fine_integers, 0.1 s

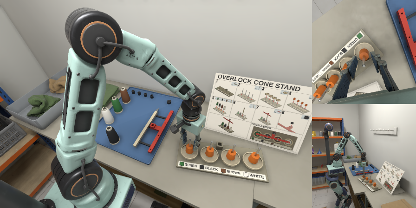R 337 -269 101, 0 0 -100, 39 92 0, 46. Base. Camera -94 -318 757, 67 29 -68, 29 -95 -11
33674,-26873,10086,6273,30773,-63,4634,0,0,0

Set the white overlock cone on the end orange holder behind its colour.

33652,-26674,14286,6256,30792,-39,4633,4,-5,0
